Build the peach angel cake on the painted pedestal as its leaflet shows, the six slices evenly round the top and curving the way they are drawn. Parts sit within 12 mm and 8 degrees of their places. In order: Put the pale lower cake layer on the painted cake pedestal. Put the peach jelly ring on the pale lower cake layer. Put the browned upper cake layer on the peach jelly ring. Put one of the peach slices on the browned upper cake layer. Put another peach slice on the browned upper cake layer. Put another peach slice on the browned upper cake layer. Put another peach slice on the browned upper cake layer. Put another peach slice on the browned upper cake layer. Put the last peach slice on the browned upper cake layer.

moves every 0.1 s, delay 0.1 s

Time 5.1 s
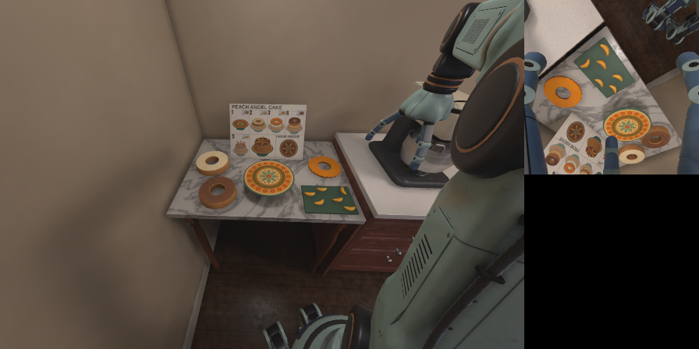C544 R601572353500600500408500462142t500418647i571541647m429541647e556515278

hold
R495500498
R488500496
R477499492
R466500489
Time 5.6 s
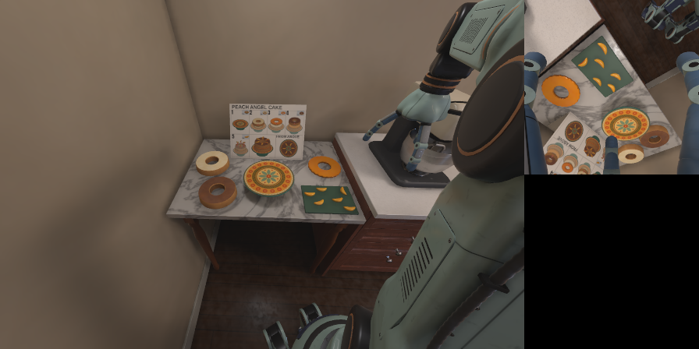C544 R597572352500600500408501462142t500418647i571541647m429541647e555515277

R457500486
R450500483
R447499482
R446499482
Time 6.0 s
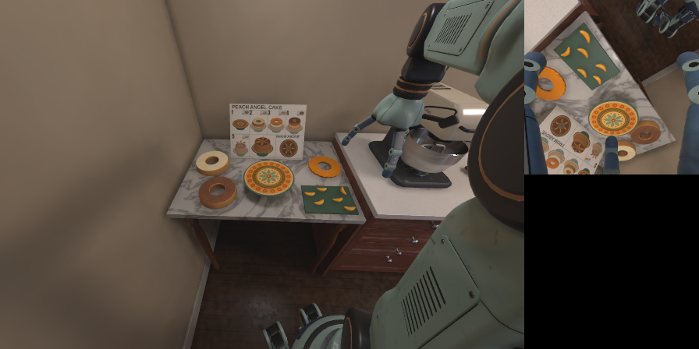C544 R577573346501600501408501462142t500418647i571541647m429541647e548512265

R449500483
R455500485
R465500489
R475500492
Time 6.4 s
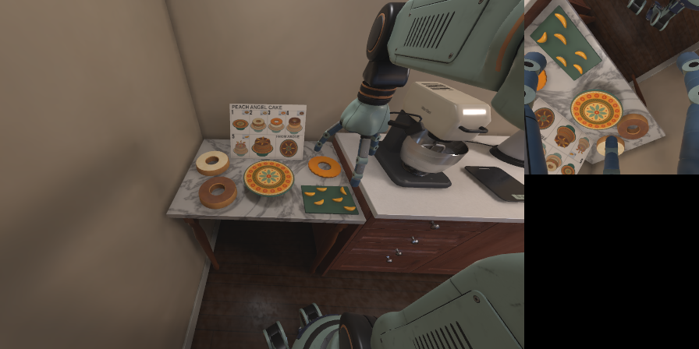C544 R557572339501600501408501462142t500418647i571541647m429541647e545511253

R486499495
R494500498
R499500500499500501500
hold
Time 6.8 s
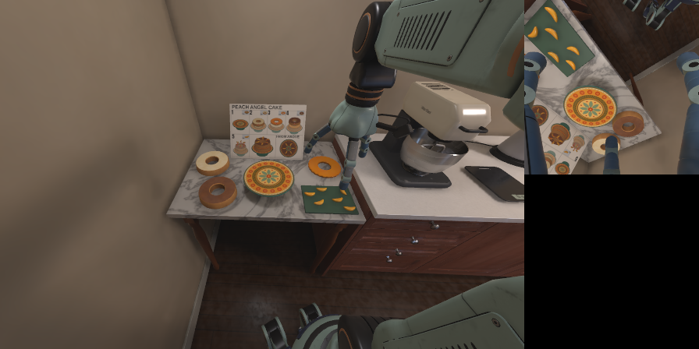C544 R551572337501600500408501462142t500418647i571541647m429541647e546510250

hold
B502501495
B509505484
B517510468
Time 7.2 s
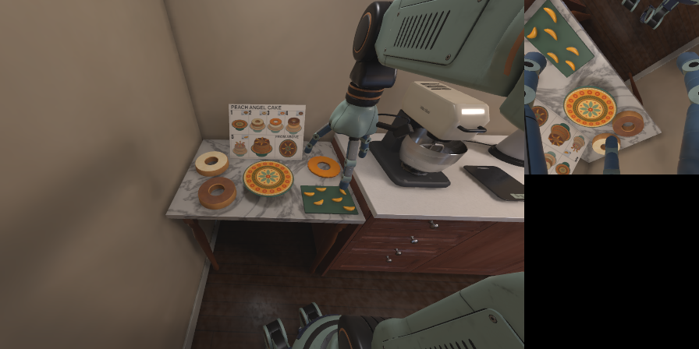C544 R551572337500600500408500462142t500418647i571541647m429541647e545511251

B526515453
B533518441
B536520435
B538521431
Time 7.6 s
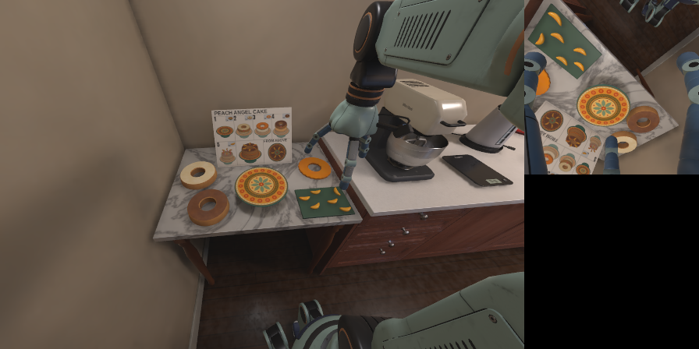C544 R551572337500600500408500462142t500418647i571541647m429541647e548510249

B538520430
B536519434
B531517443
B525514455
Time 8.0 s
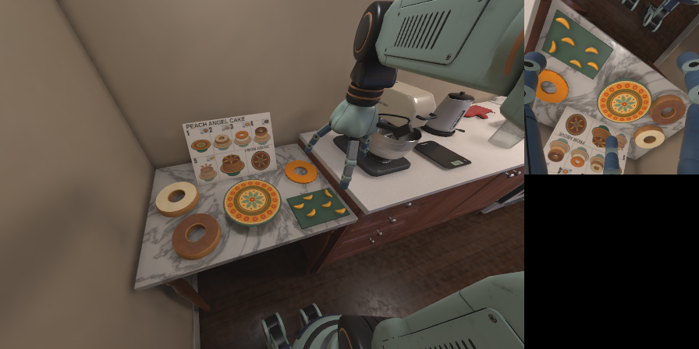C544 R551572337500600500408500462142t500418647i571541647m429541647e548510249

B517509469
R502500499 B508504484
hold
hold
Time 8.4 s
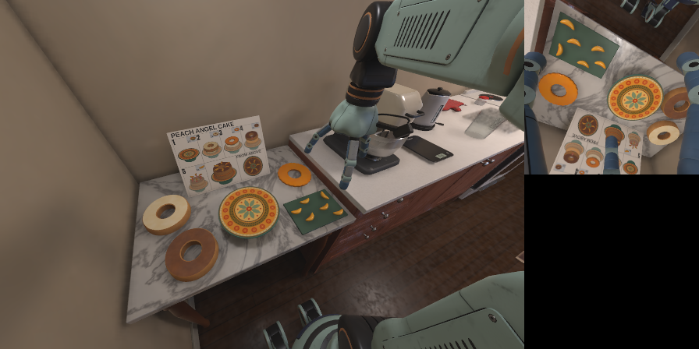C544 R551572337500600500408500462142t500418647i571541647m429541647e546510250

hold
hold
hold
hold
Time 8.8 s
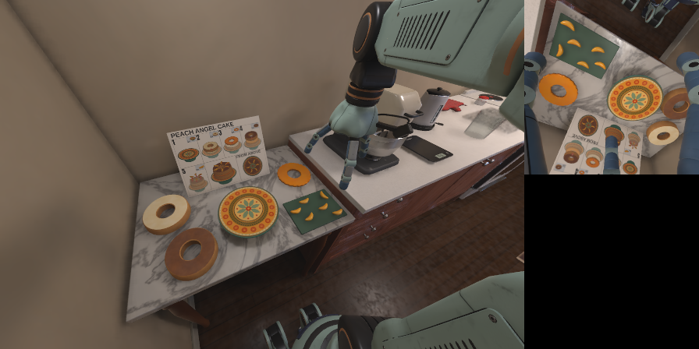C544 R551572337500600500408500462142t500418647i571541647m429541647e546510250

hold
R490506500t500508500i493496500m507496500
R478512501t500512500i490494500m510494500
R465519502t500511500i490494500m510494500
R455525502t500509499i491495499m509495499
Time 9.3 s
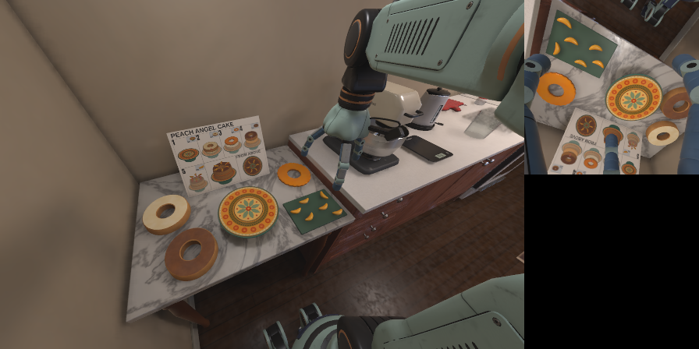C544 R547575337500600500408500462134t500425647i565537647m435537647e546510251

R447529502500501500500t500506500i491495500m509495500
R443531503t500505500i490495500m510495500
R442532503501501501500t500505500i490495500m510495500
R441532503t500507500i496498500m504498500
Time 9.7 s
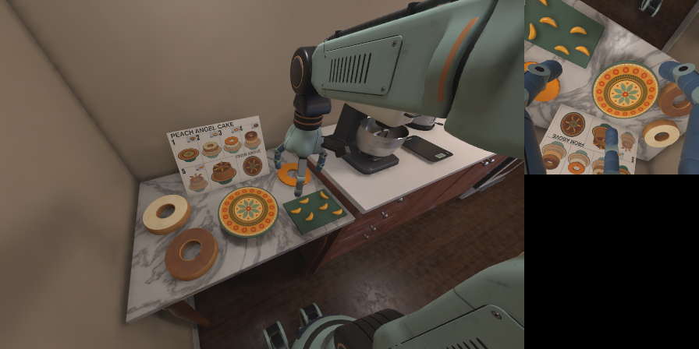C544 R525587338501600499407501463110t500435647i554531647m446531647e548511257

R442532502500501502500t500508500i496498500m504498500
R441532503t500504500i499499500m501499500
R442532503t500499500i493496500m507496500
R442532503500501501500t500501500i499499500m501499500
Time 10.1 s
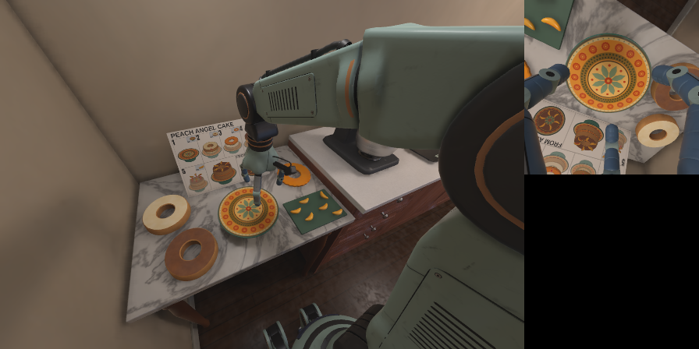C544 R499601340501600500407501464096t500443647i548528647m452528647e542513269

R441532503t500501500
R441532503t500507500i496497500m504497500
R442532503501501502500t500503500i501500500m499500500
R442533503t500503500i496498500m504498500
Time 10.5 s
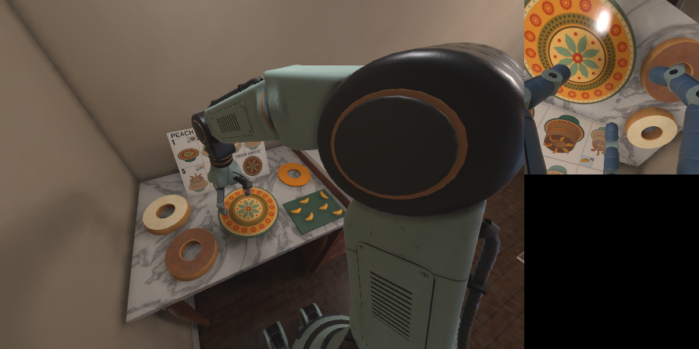C544 R474615341501600499407501464092t500444647i546526647m454526647e528520282

R441533503500501501500t500500499i503502500m497502500
R441533503500501501500t500500499
R442532504t500499500
R443532504
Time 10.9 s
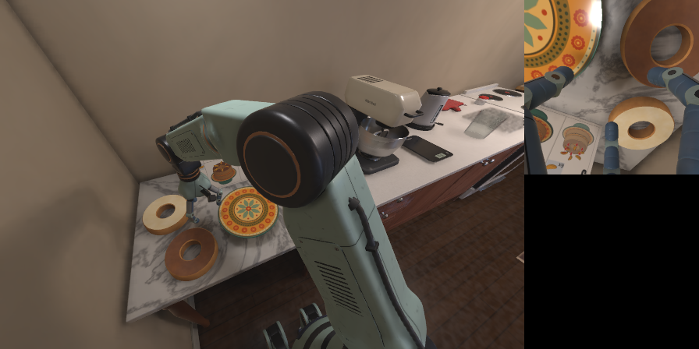C544 R449629342501600499406501466089t500446646i545526647m455526647e510532292

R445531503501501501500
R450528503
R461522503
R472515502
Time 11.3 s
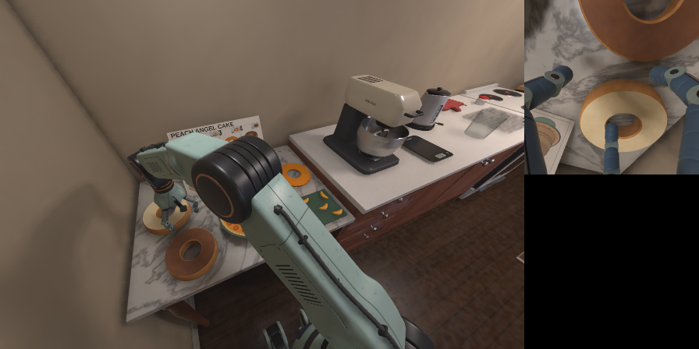C544 R425642343501600500406501467092t500445647i546527647m453527647e492550297

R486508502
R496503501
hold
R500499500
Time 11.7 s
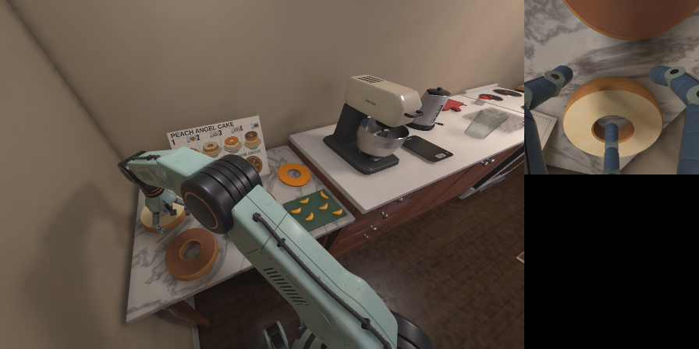C544 R418646344501600500406501467092t500445647i547527647m453527647e487558298

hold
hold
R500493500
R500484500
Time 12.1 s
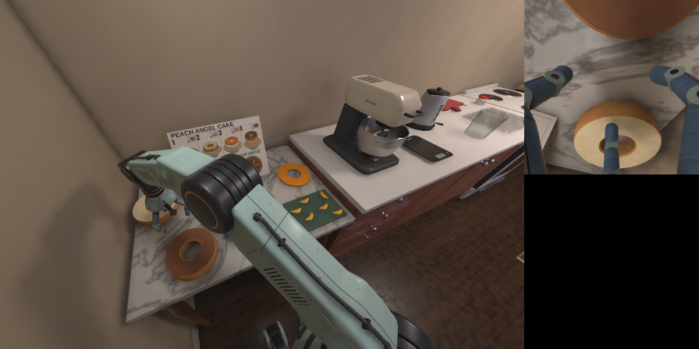C544 R418646344500600500406500467092t500445647i547527647m453527647e487557298

R500475500
R500470500
R500473500
R500481500
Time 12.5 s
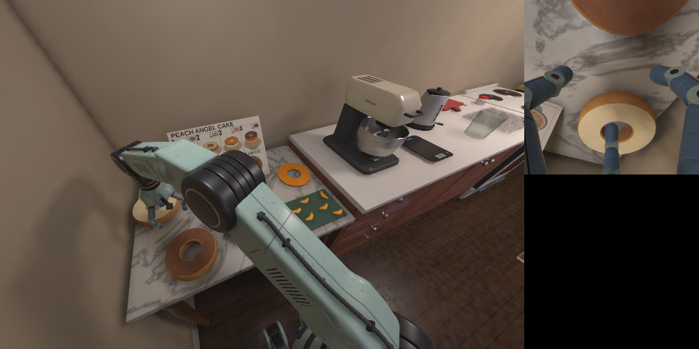C544 R418636344500600500406500467092t500445647i547527647m453527647e488554297

R500490501
hold
R500500500
hold
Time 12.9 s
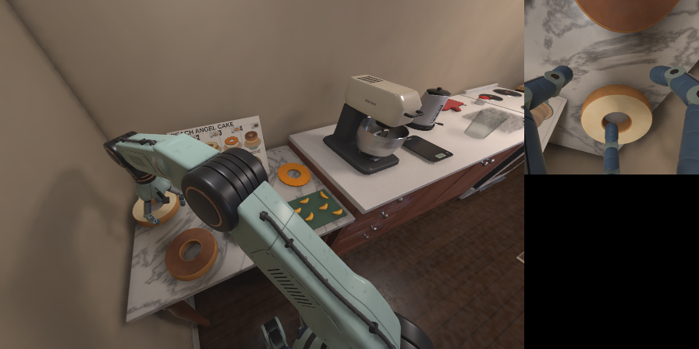C544 R418631344500600500406500467092t500445647i547527647m453527647e489553296

hold
B507505500
B519513501
B530521501
B534523501
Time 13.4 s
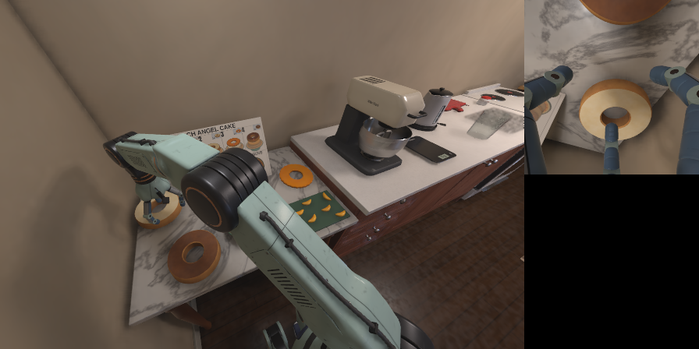C544 R417631344500600501406500467092t500445647i547527647m453527647e490553296

B531521501
B520514501
hold
hold
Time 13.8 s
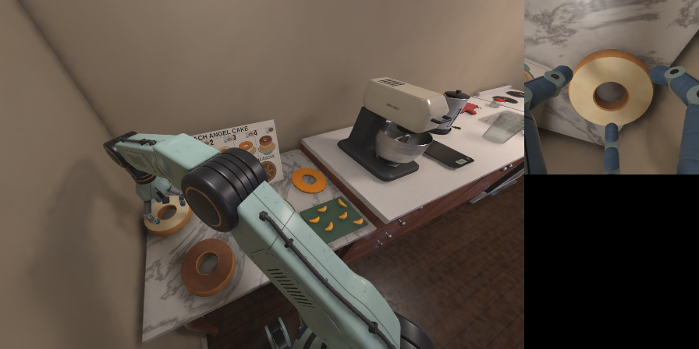C544 R418632344501600500406500467092t500445647i547527647m453527647e490553295

hold
hold
hold
hold
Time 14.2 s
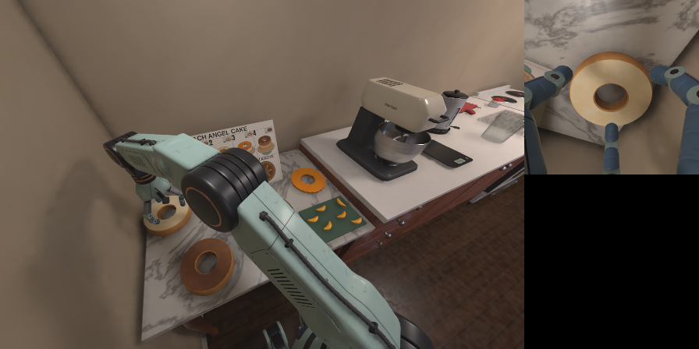C544 R418631344500600500406500467092t500445647i547527647m453527647e489553296

hold
hold
hold
R500508500
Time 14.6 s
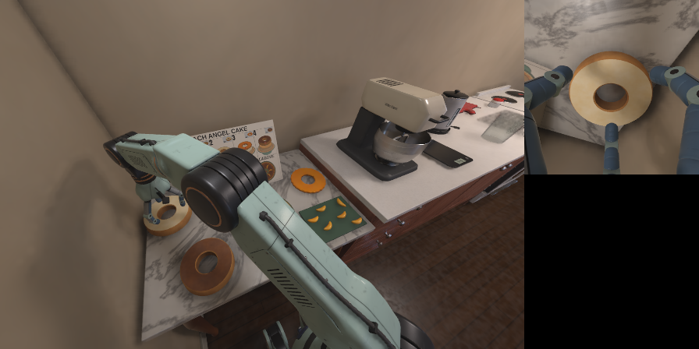C544 R418631344500600500406500467092t500445647i547527647m453527647e489553296

R500516500
R501526500
R501532500
R500528500
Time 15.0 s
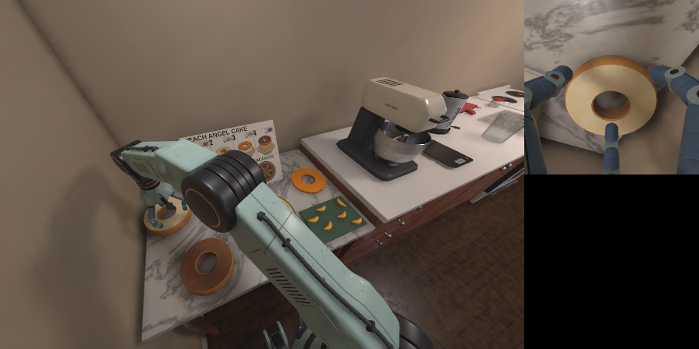C544 R418640344500600500406500467092t500445647i547527647m453527647e488555297

R500520500
R500510500
hold
R500500500
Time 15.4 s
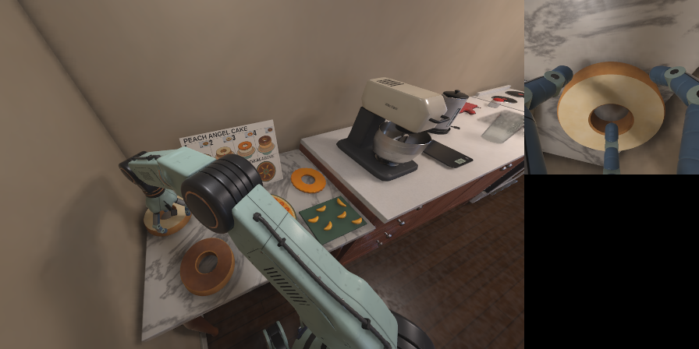C544 R418647344500600500406500467092t500445647i547527647m453527647e487558298

hold
R500502500t500506500i495497500m505497500
R500510500t500512500i490494500m510494500
R500520501t500512500i490494500m510494500
R499525501500501500500t500512500i490494500m510494500
R499526501t500512500i489494500m511494500
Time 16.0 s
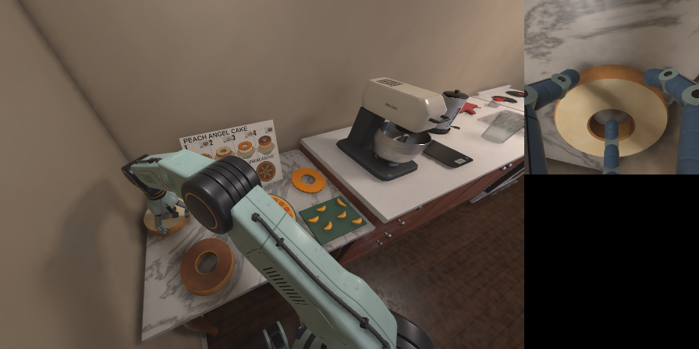C544 R418651344500600500406500467074t500455647i539523647m461523647e486559299

R500520501t500512500i489494500m507496500
R501514500t500500499i498499499m502499499
R500508500t500502499i495499498m508496498
Rt500505498i491497497m514492496
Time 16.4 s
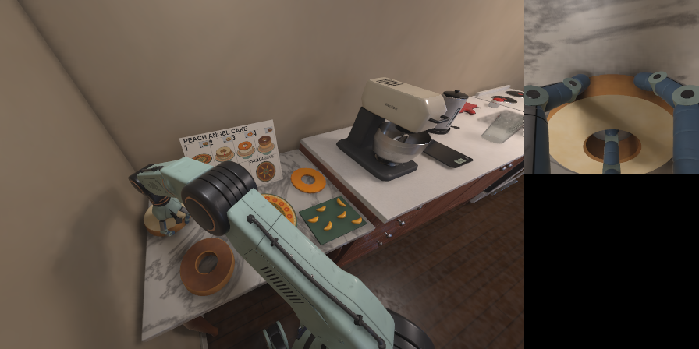C544 R418659344500600500405500468059t500465647i532517647m465520647e484563300

Rt500508498i489496497m515492496
Ri489497498
Ri489498497
hold
R500500500i490499498
R502493500m513492497
R505484499
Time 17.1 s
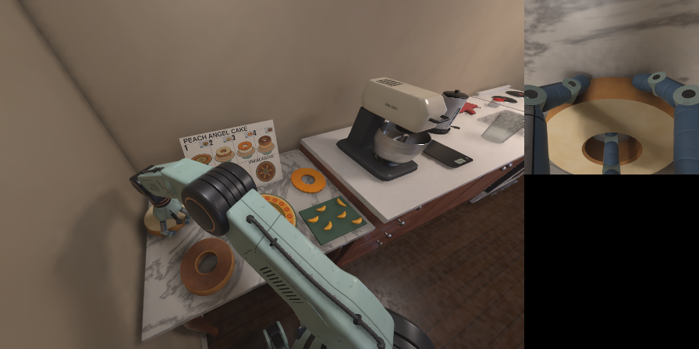C544 R418660344500600500405500468056t500465646i530516646m466519646e484563300

R516474497i490498498
R528470496m514492496
R538470495
R544473494500501500500
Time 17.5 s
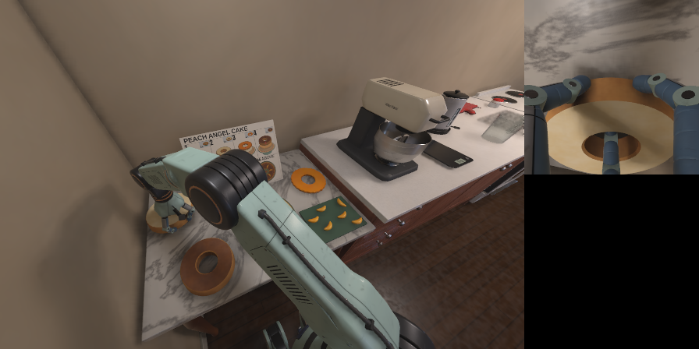C544 R425651343500600500405500468055t500466646i529517646m466519647e490553298

R549476493
R551480492
R552483492500501500500
R552485492
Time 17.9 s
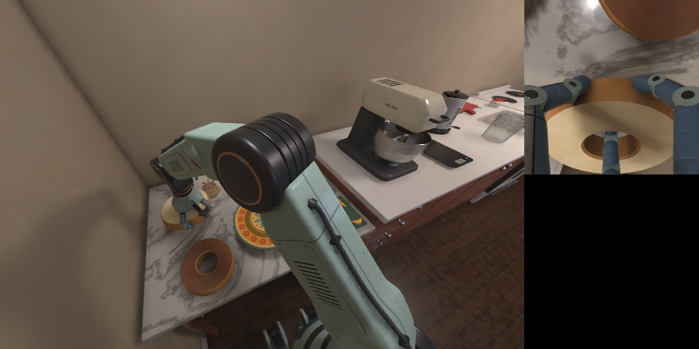C544 R445641340500600500405500468055t500466646i529517646m467518647e505536293

R552488492m513494496
R553490492499501499500
R554492493
R554494493
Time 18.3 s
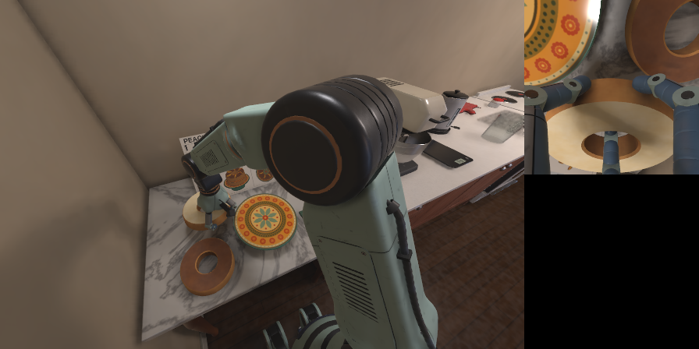C544 R468636336499600500405499470054t500466646i529517646m467518647e521524287

R554496492i492497498m513493496
R553498492500501500500
R554501492
R553503493500501499500
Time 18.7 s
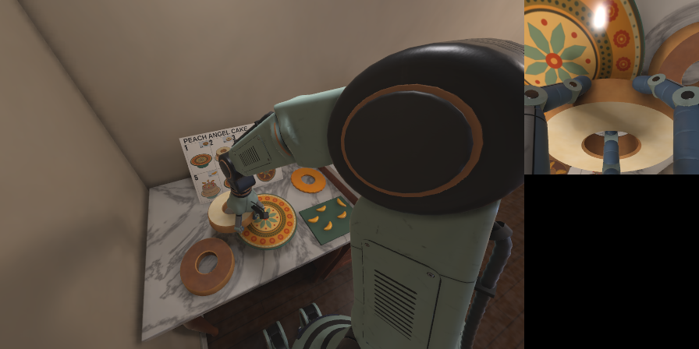C544 R491634333499600500404499471054t500467645i529518646m468518647e534517279

R549504493i493497498
R543505494
R534505495
R523504497
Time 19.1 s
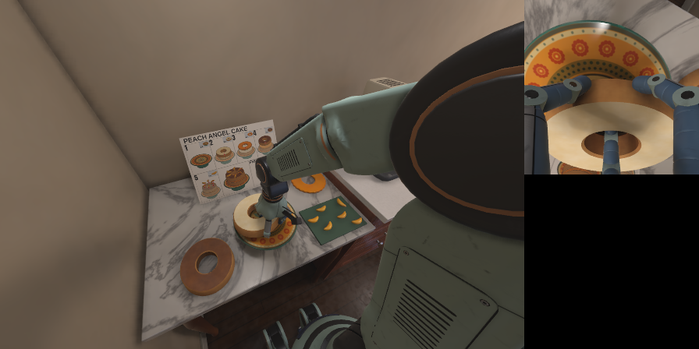C544 R513636330499600499404499472053t500467645i529517646m468518647e541514273

R512502499m513494496
hold
R500500500501501500500
hold
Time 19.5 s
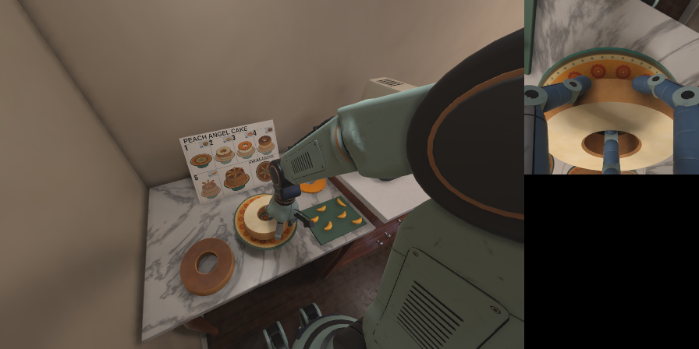C544 R519637329500600499404500472053t500467645i529517645m469518647e543514272

hold
R499503502
R499508505i494497499
R499509505
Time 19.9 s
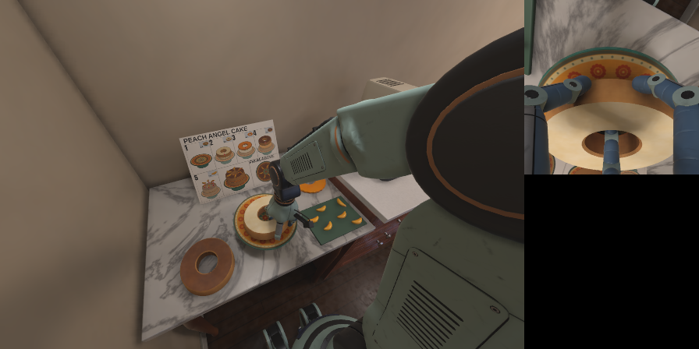C544 R519638329500600500404500472052t500467645i529517645m469518647e542514272

R499507504
R500504501
R500503500
hold
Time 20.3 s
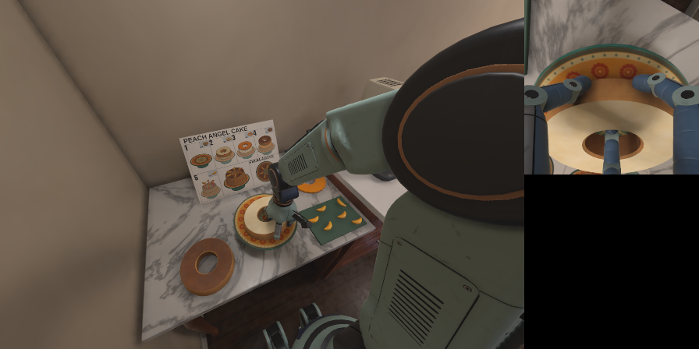C544 R519641331500600500404500472052t500467645i530517646m470518646e541515276

hold
hold
R500501500t500502499i496499499m505497498
Rt500499500i500500501m500500501
Rt500498500i502501500m498501500
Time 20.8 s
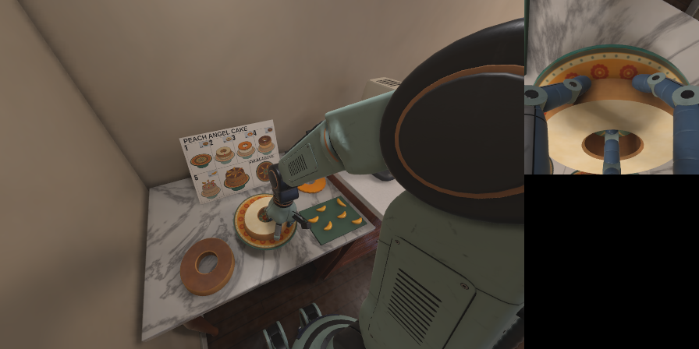C544 R518642331500600500404500472053t500466645i530517646m470518646e541515276

Rt500496500i504502500m496502500
Rt500489501i510506500m491505500
Rt500484501i513509500m487507500
Rt500488500i510507500m490506500
Rt500494500
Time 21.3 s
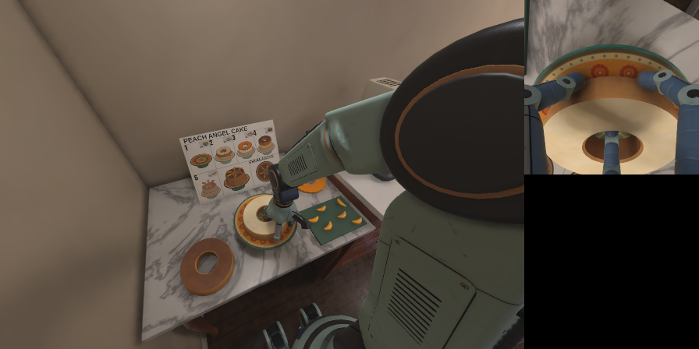C544 R519642331500600500404500472072t500456646i538521646m462522646e541515276

hold
R500499500t500495500i505503500m495503500
R500491500t500483500i515509500m485508500
R500481500t500472500i524514500m475514500
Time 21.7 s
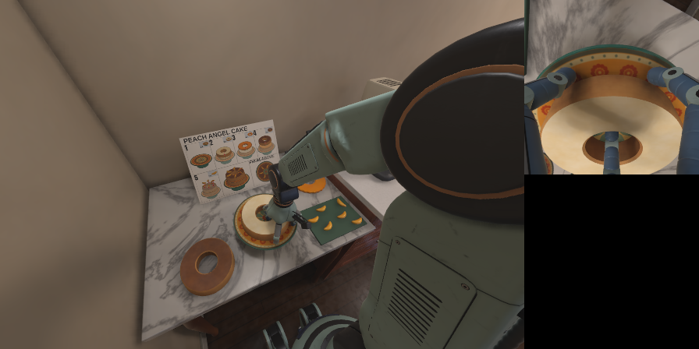C544 R519641330500600500404500472089t500447646i546526646m455526646e541515276

R501472502t500476501i523513500m477513500
R504468507t500487501
R511473518499503500500t500494500
R518481532499506500500t500495499
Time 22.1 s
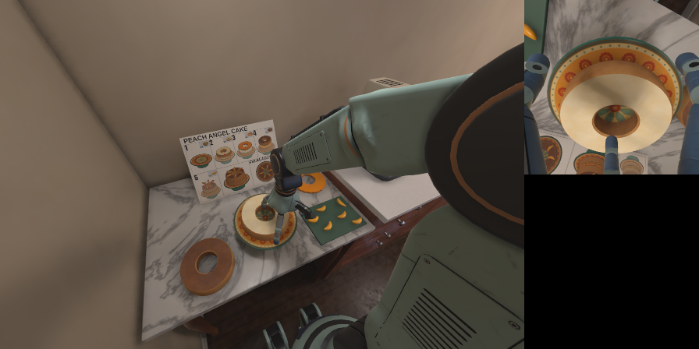C544 R520629333500600500404500473142t500421648i571541646m430541646e544513269

R524492544500507499500t500497499
R528501550500508499500
R530508552500508500500t500501500
R531513552501508500500
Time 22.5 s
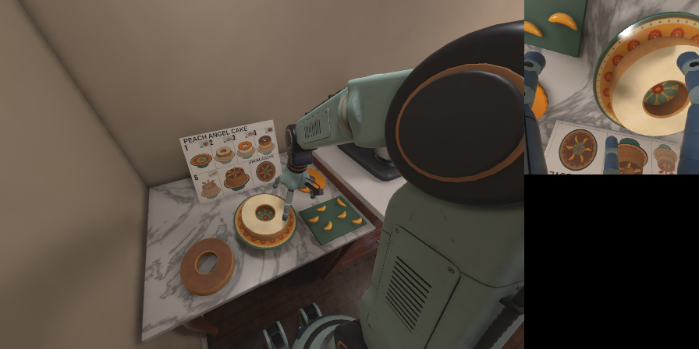C544 R531626352500600499401499484142t500417647i571541647m429541646e543515278

R530517551501508499500
R529520550501509499500
R528524550501509499500
R528526549501508500500
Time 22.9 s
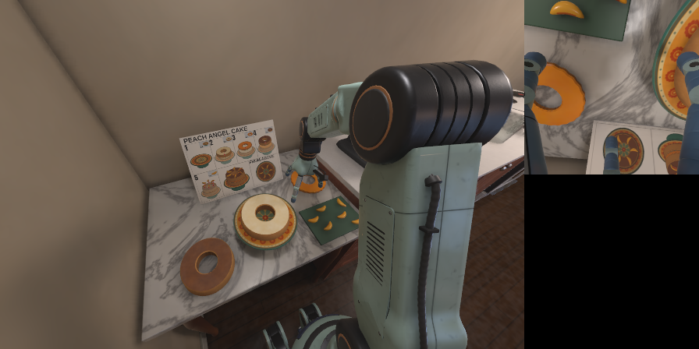C544 R544634374500600499400500497142t500418647i571541647m429541646e545524298

R527528548501508500500
R526529546501508499500
R524530542501508499500
R521528537501507499500
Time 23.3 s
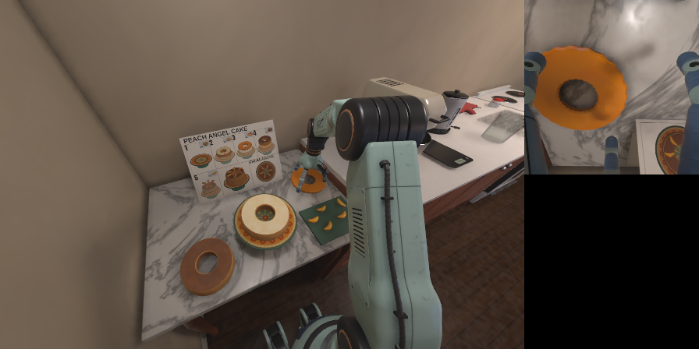C544 R556646394500600499400500509142t500418647i571541647m429541646e549539317

R516522528502505500500
R510516519502503500500
R505509510
hold
